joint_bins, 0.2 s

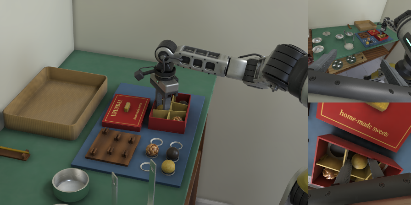R joints -51 34 74 85 -122 94 -41, 13 -657 40, 0 0 -100, -27 -96 0, 40. L joints 37 53 -4 141 -63 72 -16, 271 91 385, 6 -91 -41, -100 -3 -8, 110. Torso joints 437. Base. Camera 941 270 878, -59 -61 -53, -74 67 5

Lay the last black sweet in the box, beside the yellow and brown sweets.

124 129 134 133 132 134 130 94 128 128 128 128 128 128 128 255 128 128 128 128
